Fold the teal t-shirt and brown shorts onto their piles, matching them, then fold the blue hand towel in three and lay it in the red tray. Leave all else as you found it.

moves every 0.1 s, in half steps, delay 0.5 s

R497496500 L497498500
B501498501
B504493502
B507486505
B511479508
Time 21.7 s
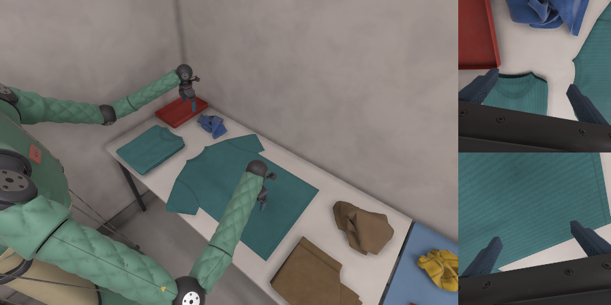C547 R525747408500600500558500419110e464701297 L437724557500600500558500418110e323716525

B514472510
B517466511
B521460513
B524455515
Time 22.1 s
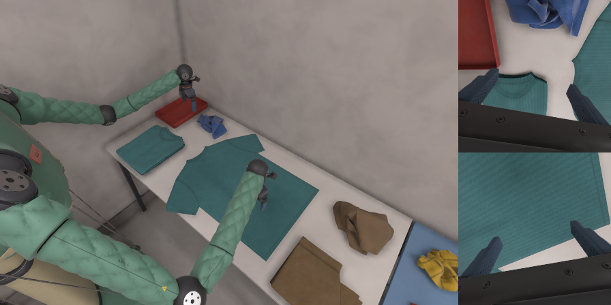C547 R526746408500600500558500419110e466701296 L438724557500600500558500419110e324716524

B526451517
B527448518
B529446519
B530444520
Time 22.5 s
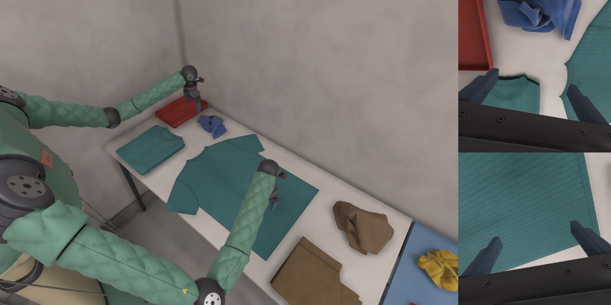C547 R538747408500600500561500421110e479701295 L445725555500600500561500421110e332716519

B531442520
B530443519
B529445519
B529445519
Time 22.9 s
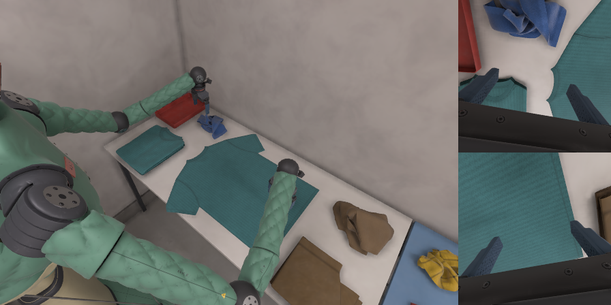C547 R558747410500600500565500424110e504701294 L458725551500600500565500424110e345716509

B527448518
B525452517
B523458515
B520461513
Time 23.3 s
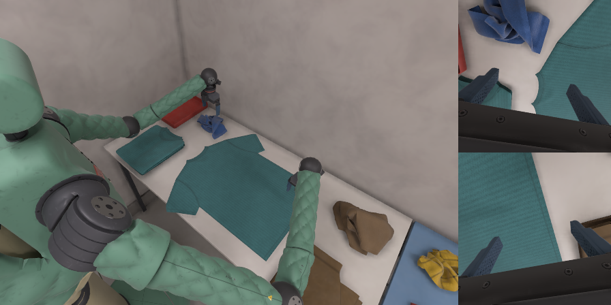C547 R581747412500600500569500428110e533701293 L472725547500600500569500428110e362716499

B517467511
B514474509
L496496499 B510481506
B506487504
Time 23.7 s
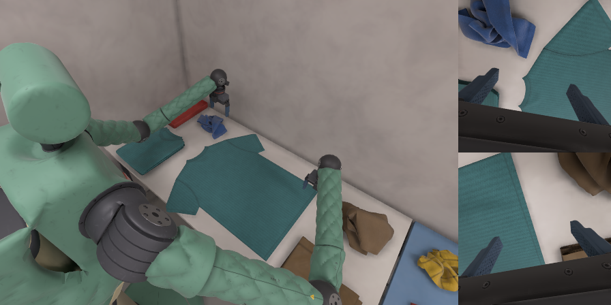C547 R601747416500600500573500432110e560701295 L484724544500600500573500432110e377716491

hold
hold
hold
hold
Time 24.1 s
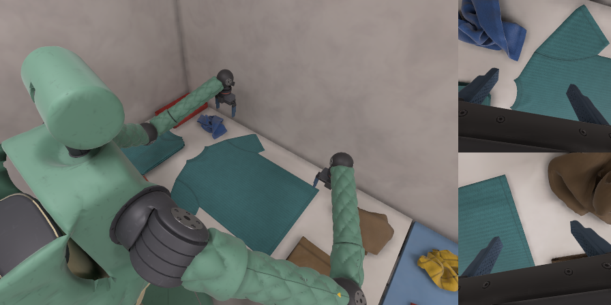C547 R612747418500600500575500434110e577701296 L492724543500600500575500434110e388716486

hold
hold
hold
hold
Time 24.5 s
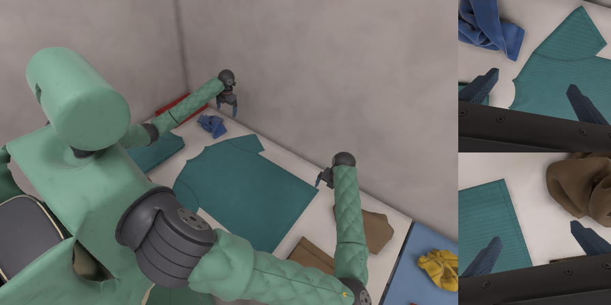C547 R614746419500600500576500435110e581701296 L493724543500600500575500434110e390716485

hold
R496496504500492500500 L503500500e513490507
R497496509500482500493 L516506501501500499493e513484513
R499498513500474500500 L525512502503500497500e513476518
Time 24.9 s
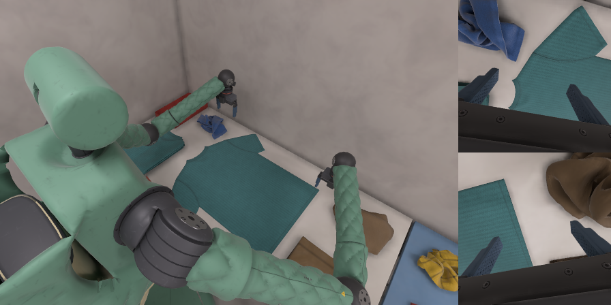C547 R614747419500600500576500435110e581701296 L493724543500600500575500434110e390716485

R497500514500470500490 L530516504503500497489e513472521
R496502516500466500500 L533520504503500497500e515470522
R497504517501466499496 L533522504504500496496e517472520
R497504517501466499500 L531522505e524482509
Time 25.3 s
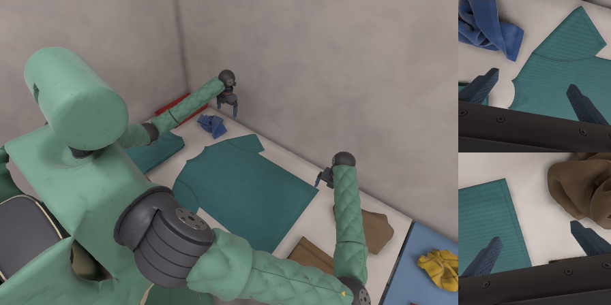C547 R614747420500600500578500438110e581701297 L494725543500600500575500434110e390715485

R496504518500466500496 L530524504501500496496
R495508517499466499500 L531528502503500494500
R496508518500466500495 L533530504504500496495
R496510518500466500500 L531532505
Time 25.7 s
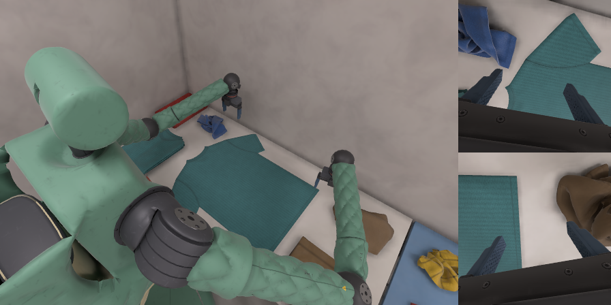C547 R614748423499600500591500458095e582700299 L502730544501600502575501434095e391710489

R496512518500466500496 L530530504503500497496
R496512518501466499500 L530532504504500496500
R496512516501466499496 L528534505504500496496
R495512517500466500500 L528536505
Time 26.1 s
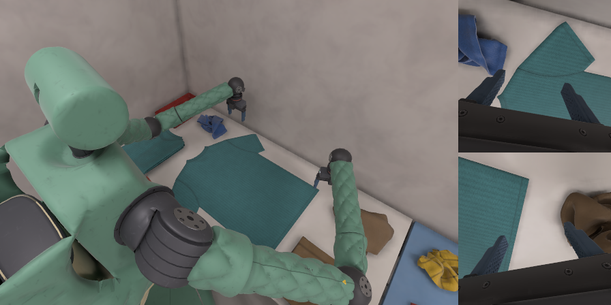C547 R614750427500600500599500483086e583698303 L509736545504600504576500434086e394709490

R496514518500468500496 L527538504503500497495
R495518520500466500500 L528538505504500496500
R496518518500466500494 L527538507504500496495
R496518518501466499500 L527538507
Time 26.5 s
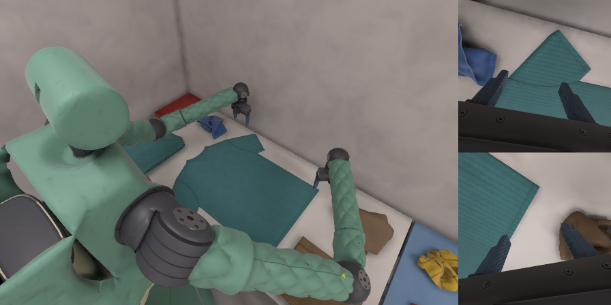C547 R614754431500600500600500509078e583698307 L516744546506600507576500434078e399710488

R496518518501466499491 L526540505503500497493
R496526518500466500500 L526542505504500496500
R495534520500466500490 L526548505504500496492
R495542520500466500500 L524552507
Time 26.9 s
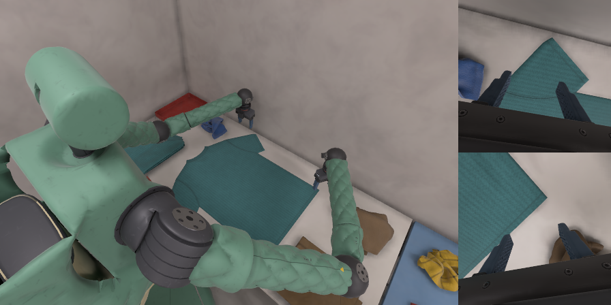C547 R613758435500600500594500534068e583697311 L523753548508599509575500434068e405711485

R495546517501468499496 L524552507504500499497
R495536514501476499500 L518540504
R496524510500482500500 L511526503
R499508504 L504510501
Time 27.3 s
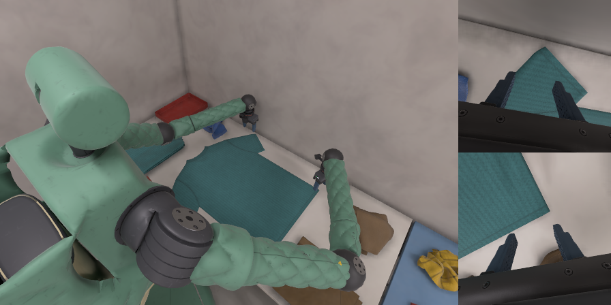C547 R613764440500600500582500558050e583697315 L530762549510599511575499434053e411712483

R497500500
hold
hold
hold
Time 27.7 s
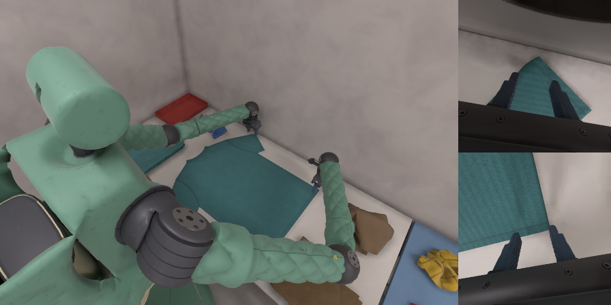C547 R613773443500600500568500574045e581699320 L535773550511599513575500434050e417713480

hold
R497494500 L497494500
R496492499
L494494500
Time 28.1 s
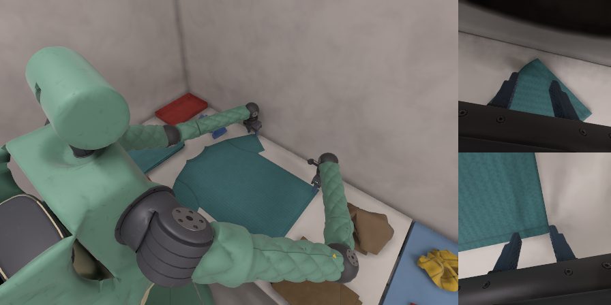C547 R612774444500600500566500575045e581700321 L535774550511599513575500434050e419713479

hold
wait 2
R497502500 L499502499
R497506500 L499506499
R496512499 L499512499
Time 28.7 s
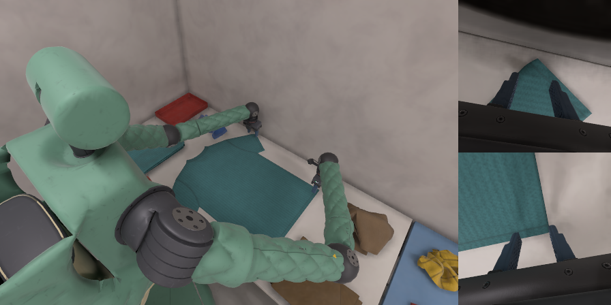C547 R612774444500600500566500575045e581700321 L535774551511599513575500434050e418713479

R496514499 L499516499
R496518499 L497518497
R496516499 L497516497
R496512499 L499512499
R499506499 L499508499
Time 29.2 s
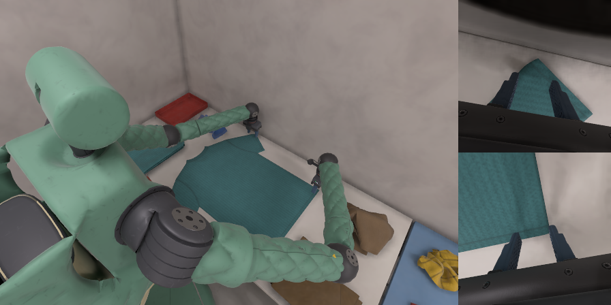C547 R612775444500600500566500575045e581700321 L535775550511599513575500434050e419713479

R499502499
hold
hold
hold
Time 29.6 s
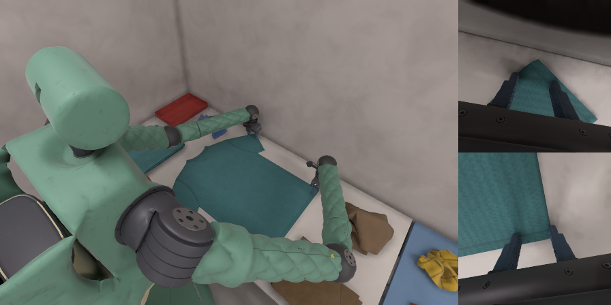C547 R612779443500600500566500575045e580702322 L535779550511599513575500434050e420714478

R496500496499498499492 L499504499500500500490
R494500494500498497490 L499504499501500499490
R494500494501500499490 L497504497501500499490
R493500493500500500490 L499504496500500500490
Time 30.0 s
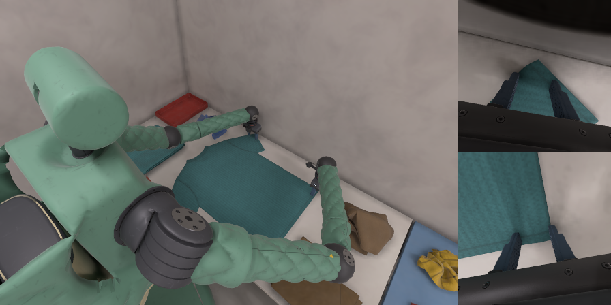C547 R612780443500600500566500575045e579702322 L535780550511599513575500434050e420714478

R493500493500500500491 L497504497500500500490
R491500494500500500490 L497504497500500500490
R491500494 L497504497500500500490
R493500493500500500493 L499502499500500500490
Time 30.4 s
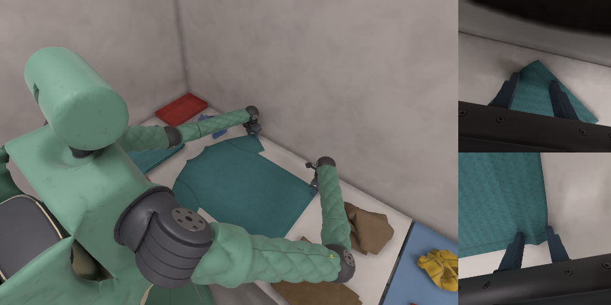C547 R612780443500600500565500576029e579702322 L536780550512598513575500434040e420714478

R493500493500500500493 L499502499500500500490
R491500492500500500495e499498510 L499502496500498500490
L497502497500498500495
hold
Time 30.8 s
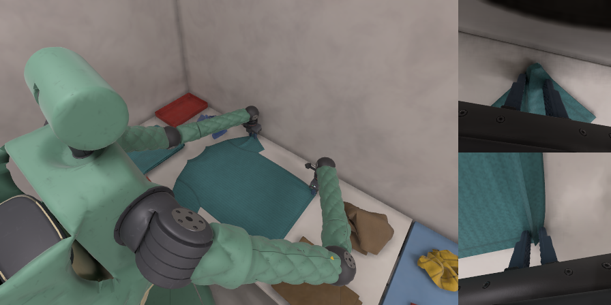C547 R611780442500600500565500576015e579702320 L536780550512598513575500434021e420714478

hold
hold
hold
R497494497503500497500 L494484497
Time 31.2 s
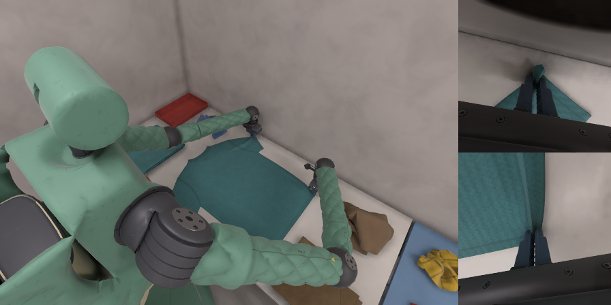C547 R609780440500600500565500576004e580702319 L536780550512598513576500435004e420714477

R497486497504500496500 L494464494503500497500e502490510
R496476496507502493500 L490440490504500496500
R493470496510500493500 L483424486506500494500
R491470492511500491500 L480422478507502493500
R491474489513500490500 L473426474508500494500
R487478490514500488500 L470434468508500494500
